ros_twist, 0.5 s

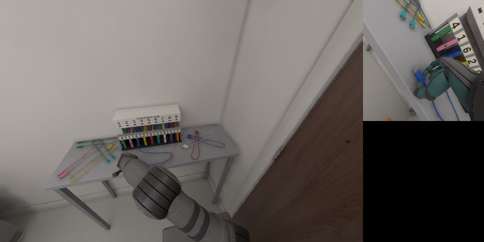R 497 315 861, 3 -14 -99, 98 18 0, 11, tips 14 23 90, 15 55 92, 6 37 54. Base. Camera 25 142 1504, 79 -17 -59, -21 -98 0

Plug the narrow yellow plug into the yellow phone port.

twist: {linear: {x: -0.001, y: 0.001, z: 0.016}, angular: {x: 0.00, y: 0.00, z: 0.00}}
gripper: {position: 0.010}
thumb: {thumb_x: 0.002, thumb_y: 0.001, thumb_z: 0.000}
index: {index_x: -0.001, index_y: 0.002, index_z: 0.000}
middle: {middle_x: 0.000, middle_y: 0.001, middle_z: 0.006}
cmd_vel: {linear: {x: 0.000, y: 0.000}, angular: {z: 0.000}}
